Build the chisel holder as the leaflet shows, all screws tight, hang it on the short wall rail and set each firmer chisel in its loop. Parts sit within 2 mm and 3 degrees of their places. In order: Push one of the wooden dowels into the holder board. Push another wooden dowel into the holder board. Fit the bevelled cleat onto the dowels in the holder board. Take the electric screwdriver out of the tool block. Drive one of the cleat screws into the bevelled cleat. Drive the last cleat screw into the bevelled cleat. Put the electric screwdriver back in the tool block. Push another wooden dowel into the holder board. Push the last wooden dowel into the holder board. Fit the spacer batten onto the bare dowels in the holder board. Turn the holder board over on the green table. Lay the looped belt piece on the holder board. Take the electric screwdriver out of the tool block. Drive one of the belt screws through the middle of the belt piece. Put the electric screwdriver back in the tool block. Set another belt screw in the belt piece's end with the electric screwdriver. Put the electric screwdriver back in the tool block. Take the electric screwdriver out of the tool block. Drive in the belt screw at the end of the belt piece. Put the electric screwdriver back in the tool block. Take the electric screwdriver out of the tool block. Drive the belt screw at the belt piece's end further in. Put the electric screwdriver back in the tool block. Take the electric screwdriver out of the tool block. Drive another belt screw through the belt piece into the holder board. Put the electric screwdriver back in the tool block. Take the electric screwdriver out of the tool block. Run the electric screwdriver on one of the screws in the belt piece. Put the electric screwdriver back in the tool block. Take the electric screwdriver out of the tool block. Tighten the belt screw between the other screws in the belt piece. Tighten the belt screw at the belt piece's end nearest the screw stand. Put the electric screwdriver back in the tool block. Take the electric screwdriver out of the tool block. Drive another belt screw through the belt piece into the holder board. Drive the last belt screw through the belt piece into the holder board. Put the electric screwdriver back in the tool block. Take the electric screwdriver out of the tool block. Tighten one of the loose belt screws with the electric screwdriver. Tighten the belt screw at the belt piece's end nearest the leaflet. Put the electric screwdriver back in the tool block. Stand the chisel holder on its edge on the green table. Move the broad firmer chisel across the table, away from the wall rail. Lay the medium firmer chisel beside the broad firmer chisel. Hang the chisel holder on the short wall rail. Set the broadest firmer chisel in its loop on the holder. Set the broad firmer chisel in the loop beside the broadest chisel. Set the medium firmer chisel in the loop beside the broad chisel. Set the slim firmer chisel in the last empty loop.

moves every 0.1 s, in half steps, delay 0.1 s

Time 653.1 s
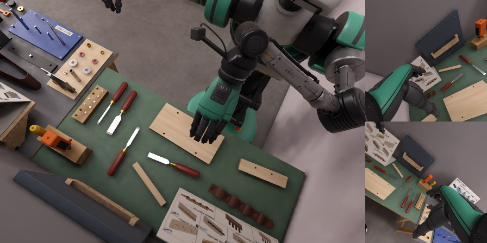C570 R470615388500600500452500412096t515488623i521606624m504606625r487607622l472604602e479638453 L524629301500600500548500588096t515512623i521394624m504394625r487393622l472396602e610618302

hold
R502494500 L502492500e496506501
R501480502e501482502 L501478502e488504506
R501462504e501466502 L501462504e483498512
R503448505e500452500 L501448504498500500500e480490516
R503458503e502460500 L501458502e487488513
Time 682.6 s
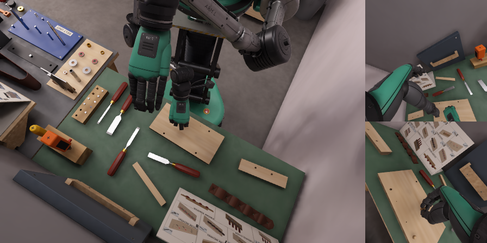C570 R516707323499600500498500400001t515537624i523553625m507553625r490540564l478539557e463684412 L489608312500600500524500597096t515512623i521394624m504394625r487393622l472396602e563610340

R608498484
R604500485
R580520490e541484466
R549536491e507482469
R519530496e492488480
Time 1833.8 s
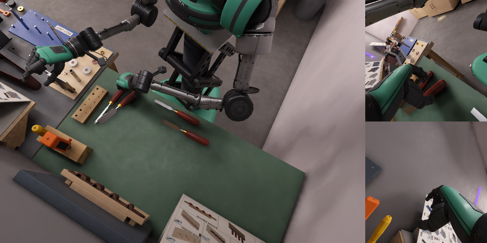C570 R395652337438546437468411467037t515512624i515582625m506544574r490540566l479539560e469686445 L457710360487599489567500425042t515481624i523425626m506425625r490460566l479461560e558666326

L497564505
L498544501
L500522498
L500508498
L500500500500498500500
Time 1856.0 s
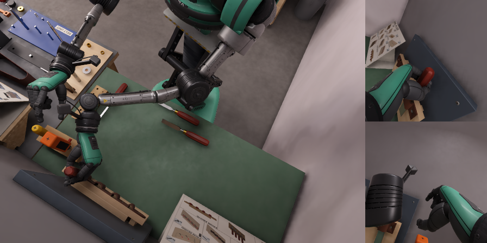C570 R417645305498545411475413457037t515512624i515582625m506544574r490540566l478539560e432665440 L431657263438531429424499565000t519450619i525443626m506454621r490459556l477458551e520660340

hold
Ll501500500
hold
hold
L499498506t498500501i498506498m500497502r500501502l501501502
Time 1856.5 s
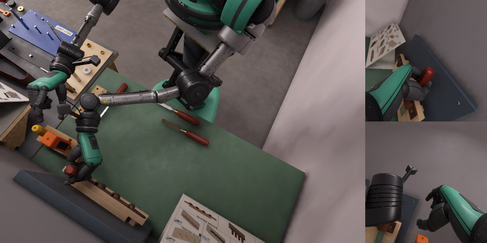C570 R417645305498545411475413457037t515512624i515582625m506544574r490540566l478539560e432665440 L431657263438532429424499565000t519450619i525444626m506455621r490457555l477458551e520660340

L499500506t498506503i499500500m500493503r500502504l501502504
L499502506t498511504i499497500m501489503r500501505l501501504
L498502501t497514503i500495499m501487502r500501505l501501504
Lt497518502i499491499m500485501r500501505l501501504
Lt498520501i499486499m500483501r500501504l501501504
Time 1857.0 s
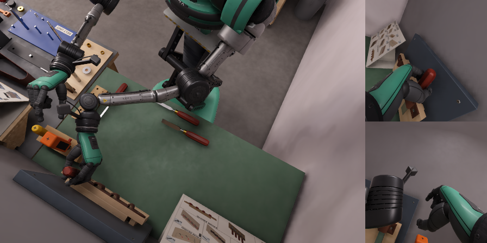C570 R417645305498545411475413457037t515512624i515582625m506544574r490540566l478539560e432665440 L431657263438533429424499566009t517464623i525439625m507441625r490459561l478460556e519660340

Lt499521501i499484500m500482501r500501503
Li500488500r500500502
Lt500506500m500493500
hold
hold
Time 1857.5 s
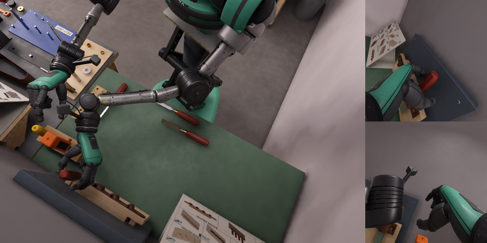C570 R417645305498545411475413457037t515512624i515582625m506544574r490540566l479539560e432665440 L431657263438532429424498565052t515487624i524420625m507420625r490460566l478461559e519660340

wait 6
L510496510
L518490521
L523488526
L523486524
L529484517500510500500e539524491
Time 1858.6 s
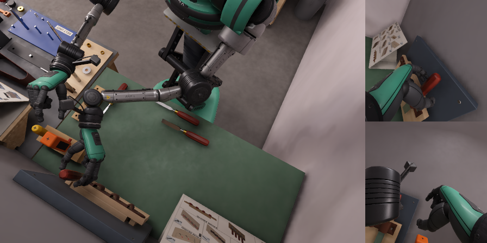C570 R417645305498545411475413457037t515512624i515582625m506544574r490540566l479539560e432665440 L434656266438532429425498566052t515487624i524420625m507420625r490460566l478461559e522663341

L533480508500520500500e558526479
L538478496500530500500e576522466
L538476488500536500500e584516464
L538474486500540500500
L536474488500538500500
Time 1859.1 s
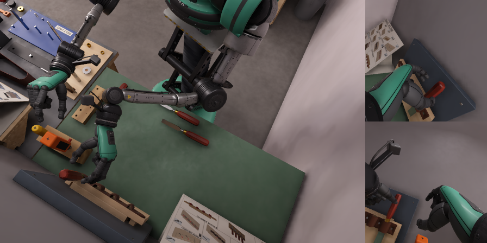C570 R417645305498545411475413457037t515512624i515582625m506544574r490540566l479539560e432665440 L442651268425533442439498579052t515487624i524420625m507420625r490460566l478461559e537668335

L522482493500526500500
hold
hold
hold
hold
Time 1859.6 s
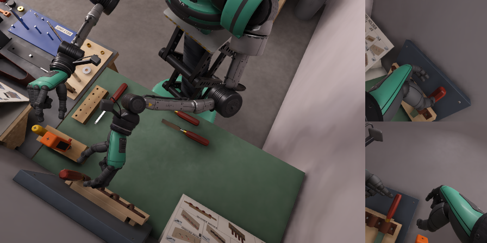C570 R417645305498545411475413457037t515512624i515582625m506544574r490540566l479539560e432665440 L446647267416533457454498589052t515487624i524420625m507420625r490460566l478461559e548669331

L502500500
hold
hold
L513508505487510501500t500497500i500503500m500503500
L526516510477522501500t500495500i500502500m500502500
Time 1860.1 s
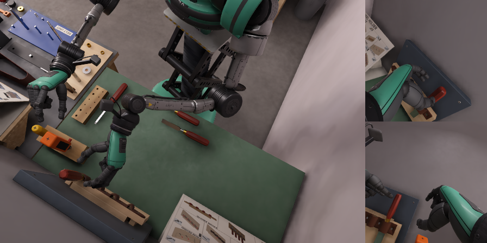C570 R417645305498545411475413457037t515512624i515582625m506544574r490540566l479539560e432665440 L446647267416533457454498589052t515487624i524420625m507420625r490460566l478461559e548669331

L534520512473528502500t501485498i499507499m499507498r500500498l501500499
L534518512473528502500t500498500i500501500m500501500r500500501l501500500
L532520514473528502500t500491499i500506500m500506500r500500499l500500499e587494497
L530520513473528502500t499506501i500499501m500499501r500500501l500500501
L530520513473530502500
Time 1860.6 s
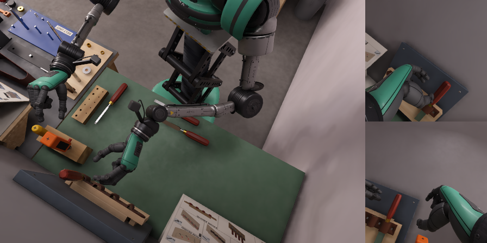C570 R417645305498545411476413457037t515512624i515582625m506544574r490540566l479539560e432665440 L453652270407524471475519595037t515478624i524425625m506425625r490460565l479461559e569671331

L530520511473528502500m500497500
L530520511473528502500
L530520511473528502500
L530520513473528500500
L528520513473528500500
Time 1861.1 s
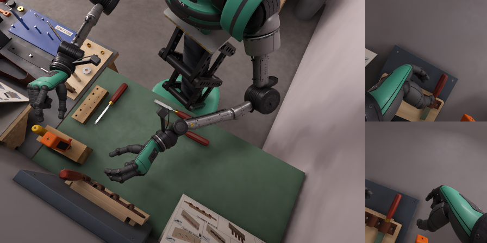C570 R417645305498545411476413457037t515512624i515582625m506544574r490540566l479539560e432665440 L461657274402517490498542591043t515482624i523424626m506424625r490460566l479461560e583671336

L528520511473528502500
L528522511473528502500
L530522513473528502500
L530518513473530502500
L530516511473530502500
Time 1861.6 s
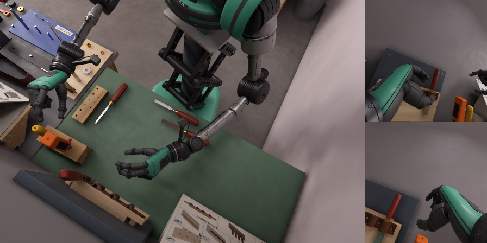C570 R417645305498545411475413457037t515512624i515582625m506544574r490540566l479539560e432665440 L468662278402517511519563575044t515482625i523424626m506424625r490460566l479461560e579680349

L528516511473528502500
L528516513473528502500
L528516513473530500500
L528514511471530500500
L528518511471528500500
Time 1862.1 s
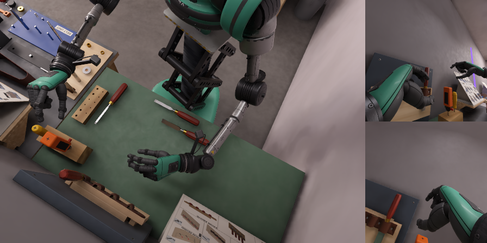C570 R417645305498545411475413457037t515512624i515582625m506544574r490540566l479539560e432665440 L476667282407521531535579551044t515482624i523424626m506424625r490460566l479461560e576679345

L528518513473528502500
L528516513473530502500
L526516512473530500500
L526516512473528500500
L525516514473528500500
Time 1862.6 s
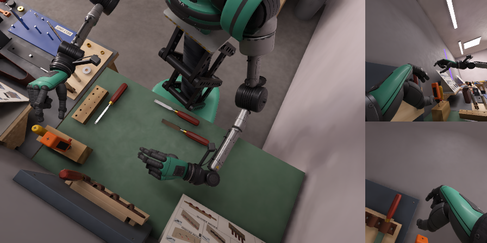C570 R417645305498545411475413457037t515512624i515582625m506544574r490540566l479539560e432665440 L484672285417530547543588519044t515482625i523424626m506424625r490460566l479461560e574674336

L525518514473528500500
L527518515473530500500
L526516512473528500500
L517508508482518498500
L505502503494506499500
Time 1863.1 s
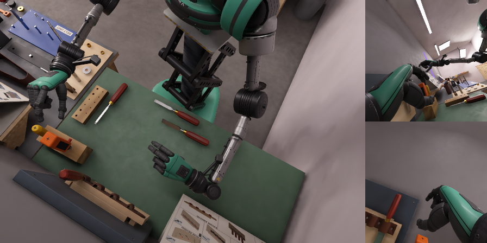C570 R417645305498545411475413457037t515512624i515582625m506544574r490540566l479539560e432665440 L492678289429542557543589487044t515482624i523424626m506424625r490460566l479461560e571668328

hold
hold
L511506507490512500500
L520512511477522501500
L526516512473528500500
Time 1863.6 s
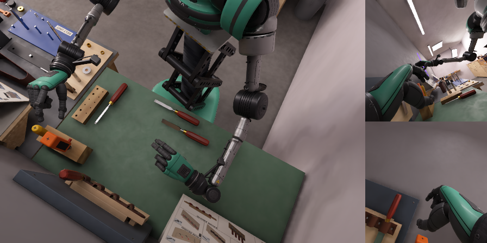C570 R417645305498545411475413457037t515512624i515582625m506544574r490540566l479539560e432665440 L494679291434547559541588477044t515482624i523424626m506424625r490460566l479461560e570667327

L527516515473528500500
L529516517473528500500
L527516516471528500500e505474479
L527516515471530501500e512466476
L527516515473530502500e514466476
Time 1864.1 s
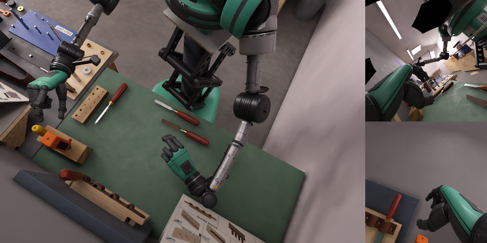C570 R417645305498545411475413457037t515512624i515582625m506544574r490540566l479539560e432665440 L501684294449562560531578446044t515482624i523424626m506424625r490460566l479461560e569661322

L525516516473528500500e517470481
L525514516473528500500e521470482
L527514516473528500500e522468485
L527516516473528500500e524468485
L527514516473528500500e525466487
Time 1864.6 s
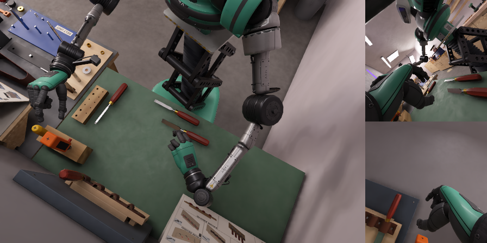C570 R417645305498545411475413457037t515512624i515582625m506544574r490540566l479539560e432665440 L509689298463575555513562423044t515482624i523424626m506424625r490460566l479461560e574653317

L529516517473528500500e527474492
L529516517473528502500e526480496
L527516518473528502500e528478496
L527516518473528500500e528474496
L528516519473528500500
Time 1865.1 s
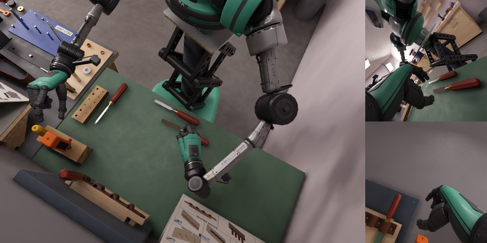C570 R417645305498545411475413457037t515512624i515582625m506544574r490540566l479539560e432665440 L517694302474587542491541409044t515482624i523424626m506424625r490460566l479461560e581646314

L528516519473528500500
L528516519473528500500
L529516517473528500500
L529518517473528500500
L528518519473528502500
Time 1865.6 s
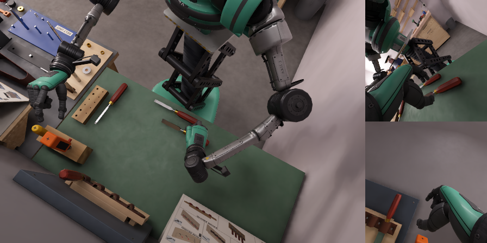C570 R417645305498545411475413457037t515512624i515582625m506544574r490540566l479539560e432665440 L525699306483595524467518407044t515482624i523424626m506424625r490460566l479461560e588641315

L527520518475526502500
L521536515480520499500
L513550513486514499500
L504538507492508500500
hold
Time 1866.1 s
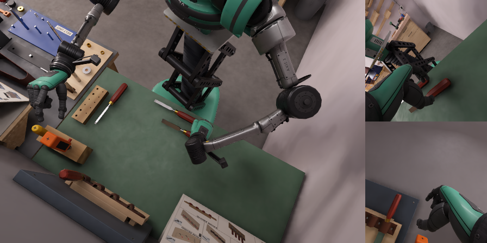C570 R417645305498545411475413457037t515512624i515582625m506544574r490540566l479539560e432665440 L530708310485598509450501413044t515482624i523424626m506424625r490460566l479461560e594639316

L500500500
hold
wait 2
L499534506500494500500
L498566510500490500500
L498568510500492500500
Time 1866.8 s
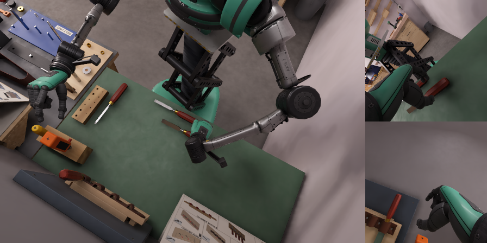C570 R417645305498545411475413457037t515512624i515582625m506544574r490540566l479539560e432665440 L530711310485599508451500413044t515482625i523424626m506424625r490460566l479461560e594640317

L497546503500496500500
L500522502
L500506502
hold
hold
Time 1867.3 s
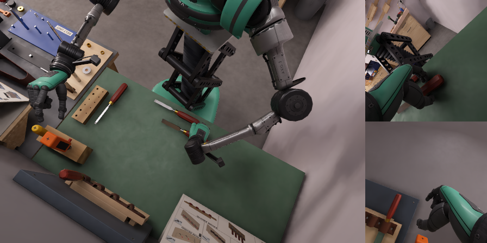C570 R417645305498545411475413457037t515512624i515582625m506544574r490540566l479539560e432665440 L530722311485599508455500411043t515482624i523424626m506424625r490460566l479461560e592644318

L500500500
Li501499500
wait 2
Lt500494500i500506500m500505500
hold
Li500506500m500504500
Lt500495500i500506500m500504500
Li500506500m500504501
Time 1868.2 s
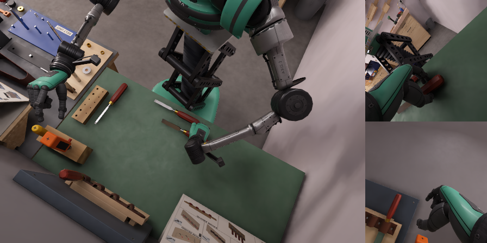C570 R417645305498545411475413457037t515512624i515582625m506544574r490540566l479539560e432665440 L530722311485599508455500411033t515477625i524429626m506429625r490460566l479461560e592644318

Lt501500500i500507500m500504501
Lt500502500i500507500m500505500
Li500507500m500506500
Li499502499m500506499
Lm500506500
